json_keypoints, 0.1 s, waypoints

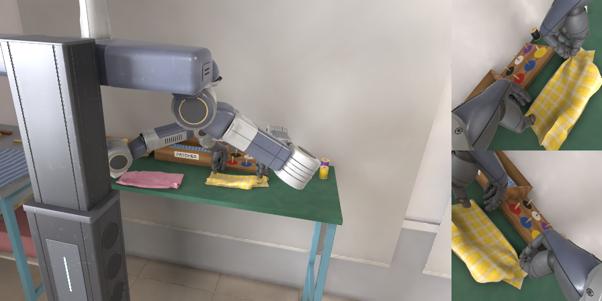R 524 -337 29, 0 0 -100, 94 35 0, 0, tips 15 36 123, 22 48 125, 5 46 125, -12 47 121, -28 49 109. L 513 -168 30, -3 1 -100, -94 34 3, 28, tips 15 -25 124, 21 -68 126, 4 -69 125, -13 -69 122, -27 -71 110. Base. Camera -643 -456 631, 89 20 -40, 24 -97 4
{"right": {"points": [523.9, -336.7, 149.1, 514.3, -340.4, 29.2, 533.1, -333.5, 29.1], "thumb": [15.3, 35.9, 123.5], "index": [22.1, 47.8, 124.7], "middle": [4.7, 45.7, 124.8], "ring": [-12.1, 47.1, 121.5], "little": [-28.0, 49.0, 109.5]}, "left": {"points": [516.0, -169.3, 150.1, 490.4, -160.4, 30.8, 535.6, -176.5, 29.5], "thumb": [14.8, -25.4, 124.1], "index": [21.0, -68.1, 125.7], "middle": [3.9, -68.7, 125.2], "ring": [-12.5, -69.1, 121.7], "little": [-27.5, -71.3, 109.5]}, "base": [0.0, 0.0, 0.000]}

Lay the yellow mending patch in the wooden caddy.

{"right": {"points": [524.0, -336.5, 149.2, 514.5, -340.3, 29.2, 533.2, -333.3, 29.2], "thumb": [16.7, 49.7, 118.8], "index": [20.3, 38.0, 120.9], "middle": [4.5, 43.6, 123.1], "little": [-27.9, 49.5, 109.5]}, "left": {"points": [516.1, -170.2, 139.4, 490.9, -161.5, 19.9, 536.0, -177.6, 18.9], "thumb": [14.7, -25.4, 124.1], "index": [21.0, -68.1, 125.4], "middle": [3.9, -68.9, 125.2], "ring": [-12.5, -69.2, 121.7], "little": [-27.4, -71.5, 109.5]}, "base": [0.0, -0.4, 0.000]}
